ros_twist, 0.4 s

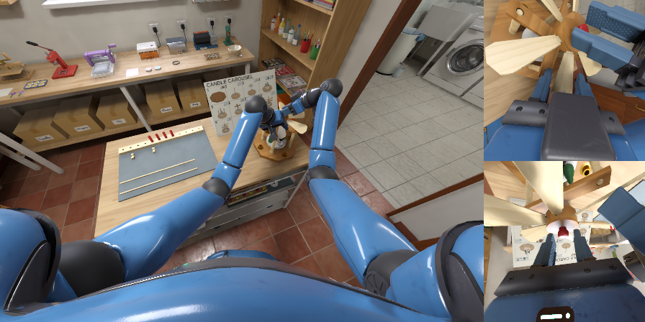R 733 -174 1016, 41 54 -74, -80 60 0, 36. L 652 -156 987, 35 -55 -76, -14 -83 54, 48. Base. Camera 103 2 1498, 58 2 -82, 3 -100 0

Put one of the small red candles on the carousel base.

right_twist: {linear: {x: 0.001, y: 0.000, z: 0.037}, angular: {x: 0.00, y: 0.00, z: 0.00}}
right_gripper: {position: 0.036}
left_twist: {linear: {x: -0.020, y: 0.034, z: 0.040}, angular: {x: 0.00, y: 0.00, z: 0.00}}
left_gripper: {position: 0.026}
cmd_vel: {linear: {x: 0.000, y: 0.000}, angular: {z: 0.000}}
